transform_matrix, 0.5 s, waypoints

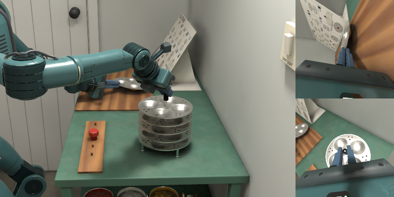R 613 -248 190, 55 45 -70, 63 -77 0, 15. L 528 205 47, 87 43 -24, -22 -10 -97, 3. Base. Camera 305 -1276 628, 22 89 -40, 97 -23 2
right matrix: 0.542 0.633 0.553 0.613 0.444 -0.774 0.451 -0.248 0.713 0.001 -0.701 0.190; gripper: 0.015
left matrix: 0.438 -0.221 0.871 0.528 -0.899 -0.095 0.428 0.205 -0.011 -0.971 -0.240 0.047; gripper: 0.003
base: 0.000 0.000 0.000

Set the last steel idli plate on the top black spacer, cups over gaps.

right matrix: 0.542 0.631 0.554 0.613 0.445 -0.775 0.448 -0.248 0.713 0.004 -0.702 0.183; gripper: 0.000
left matrix: 0.438 -0.228 0.869 0.528 -0.899 -0.096 0.428 0.204 -0.014 -0.969 -0.247 0.047; gripper: 0.000
